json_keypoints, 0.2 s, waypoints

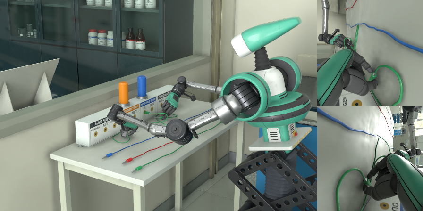R 674 -127 794, 51 40 -76, -62 79 0, 6, tips 15 32 124, 15 63 126, 6 44 75, -10 40 66, -22 39 60. L 676 202 793, 57 -30 -77, 47 88 0, 7, tips 15 -31 124, 15 -64 126, 6 -43 74, -10 -40 66, -21 -39 60. Base. Camera -616 1866 1574, 53 -80 -29, -83 -55 0
{"right": {"points": [612.4, -175.1, 885.3, 681.6, -137.7, 793.7, 665.5, -117.2, 793.7], "thumb": [14.9, 32.4, 124.5], "index": [15.1, 63.2, 126.2], "middle": [6.1, 43.7, 74.5], "ring": [-10.4, 40.0, 65.9], "little": [-21.6, 38.7, 59.8]}, "left": {"points": [607.5, 237.9, 885.2, 682.1, 213.6, 793.3, 669.2, 189.5, 793.3], "thumb": [14.5, -31.4, 124.2], "index": [15.0, -64.3, 125.5], "middle": [6.1, -43.3, 74.2], "ring": [-9.8, -40.2, 66.2], "little": [-21.5, -38.6, 59.8]}, "base": [0.0, 0.0, 0.000]}

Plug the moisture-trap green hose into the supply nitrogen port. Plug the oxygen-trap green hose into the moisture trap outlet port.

{"right": {"points": [613.1, -175.6, 883.5, 680.3, -136.1, 791.7, 668.0, -120.4, 791.6], "thumb": [14.9, 37.4, 124.5], "index": [16.1, 55.2, 125.2], "middle": [5.7, 43.2, 74.3], "little": [-21.3, 38.8, 59.9]}, "left": {"points": [609.0, 238.6, 884.0, 681.9, 211.7, 791.9, 671.7, 192.5, 792.0], "thumb": [15.5, -35.4, 124.3], "index": [16.0, -59.3, 125.5], "middle": [6.0, -43.4, 74.0], "ring": [-9.9, -40.2, 66.3], "little": [-21.3, -38.6, 59.8]}, "base": [-0.2, -0.2, -0.001]}
